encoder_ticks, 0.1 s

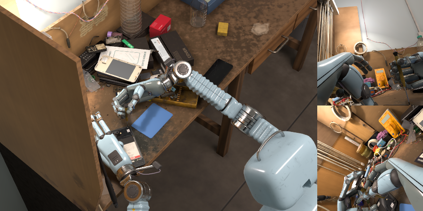R joints 90 38 -12 54 108 -69 43, 784 -1 858, -50 86 5, 82 50 -28, 4, tips 18 76 127, 24 94 124, 7 100 128, -11 108 123, -28 111 106. L joints 63 51 -22 109 0 -35 81, 791 80 822, 59 -55 -59, -73 -6 -68, 108, tips 15 -30 126, 25 -155 128, 6 -155 127, -9 -63 72, -21 -61 62. Torso joints 70. Camera 79 683 2145, 39 -47 -79, -77 -64 0
3067,2479,1908,2664,3274,1260,2540,4,18,76,127,24,94,124,7,100,128,-11,108,123,-28,111,106,2765,2623,1793,3289,2044,1650,2971,108,15,-30,126,25,-155,128,6,-155,127,-9,-63,72,-21,-61,62,70

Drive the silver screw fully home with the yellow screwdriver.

2990,2517,1893,2843,3195,1392,2691,0,19,83,125,23,86,121,8,100,127,-11,108,123,-28,111,106,2764,2620,1794,3287,2041,1652,2971,108,14,-29,126,25,-155,128,6,-155,127,-10,-63,71,-20,-61,62,70
